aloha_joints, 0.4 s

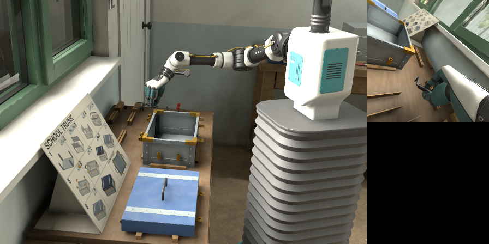R joints 7 65 89 98 -52 -46, 488 -478 107, 22 13 -97, 81 53 25, 0, tips 15 36 124, 16 57 127, 6 44 66, -10 38 59, -21 38 54. Torso joints 311. Base. Camera 876 1268 765, -27 -88 -38, -96 28 4
[0.125, 1.135, 1.548, 1.716, -0.904, -0.798, 0.00, 0.015, 0.036, 0.124, 0.016, 0.057, 0.127, 0.006, 0.044, 0.066, -0.010, 0.038, 0.059, -0.021, 0.038, 0.054, 0.311, 0.000, 0.000, 0.000]

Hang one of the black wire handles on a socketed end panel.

[0.040, 1.227, 1.683, 1.939, -1.005, -1.002, 0.00, 0.017, 0.054, 0.117, 0.019, 0.038, 0.120, 0.006, 0.044, 0.067, -0.010, 0.038, 0.059, -0.020, 0.038, 0.054, 0.311, 0.000, 0.000, 0.000]
